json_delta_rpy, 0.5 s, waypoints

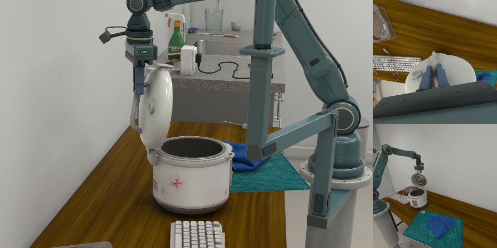R 485 153 1087, 1 1 -100, 71 -70 0, 13. Camera -334 1418 1444, 45 -85 -28, -88 -48 2

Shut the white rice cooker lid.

{"arm": {"position": {"x": -74.4, "y": -76.5, "z": -13.7}, "rotation": {"roll": -0.5, "pitch": 0.6, "yaw": 0.0}, "grip": 0.08}}
